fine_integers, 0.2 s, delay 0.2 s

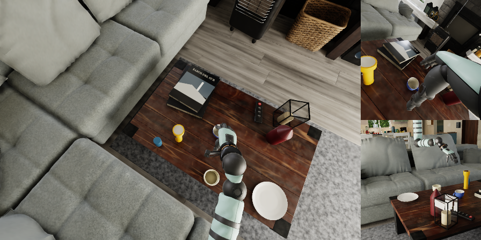R 343 -274 697, 14 1 -99, 74 -66 10, 96, tips 15 -12 123, 26 105 124, 5 106 125, -16 106 122, -40 102 103. Base. Camera 249 -27 1450, 32 -17 -93, -47 -88 0
34349,-27383,69717,28093,12708,2084,9600,1500,-1203,12307,2592,10541,12444,500,10632,12533,-1610,10617,12175,-3972,10201,10319,0,0,0

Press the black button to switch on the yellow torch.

34357,-27209,69686,28102,12712,2115,9600,1499,-1201,12307,2591,10539,12445,500,10631,12533,-1610,10615,12175,-3972,10200,10320,-404,-1127,316
